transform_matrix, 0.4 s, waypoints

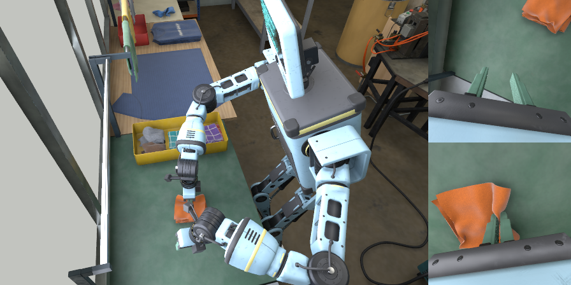R 488 87 15, 2 6 -100, -13 -99 -6, 5. L 527 337 163, 34 -16 -93, -94 -13 -32, 44. Base. Camera 522 714 1086, -14 -65 -75, -98 19 2
right matrix: 0.991 -0.129 0.017 0.488 -0.130 -0.990 0.060 0.087 0.009 -0.062 -0.998 0.015; gripper: 0.005
left matrix: 0.069 -0.938 0.339 0.527 -0.978 -0.131 -0.163 0.337 0.198 -0.320 -0.927 0.163; gripper: 0.044
base: 0.000 0.000 0.000

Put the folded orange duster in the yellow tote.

right matrix: 0.991 -0.129 0.016 0.488 -0.130 -0.990 0.056 0.088 0.009 -0.058 -0.998 0.021; gripper: 0.007
left matrix: 0.069 -0.938 0.339 0.527 -0.978 -0.131 -0.164 0.337 0.198 -0.320 -0.927 0.163
